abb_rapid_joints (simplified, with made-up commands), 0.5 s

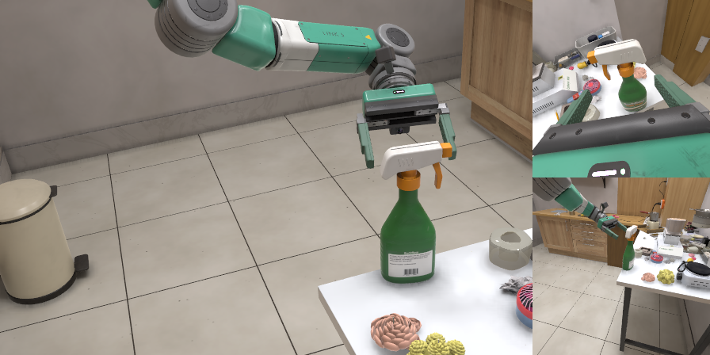R joints -24 35 -89 68 -22 -106 118, 334 381 179, 89 -25 -39, -28 -96 -2, 110. Torso joints 365. Camera 1094 -8 648, -85 18 -50, 27 96 -10
MoveAbsJ [-23.8,35.1,-89.4,68.3,-22.3,-105.6,118.2], v10, fine, tool0;
g_MoveTo 110.0;
Set_torso [365.4];

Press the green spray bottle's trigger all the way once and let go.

MoveAbsJ [-31.5,37.1,-88.1,48.5,-26.8,-100.0,125.6], v200, fine, tool0;
g_MoveTo 79.0;
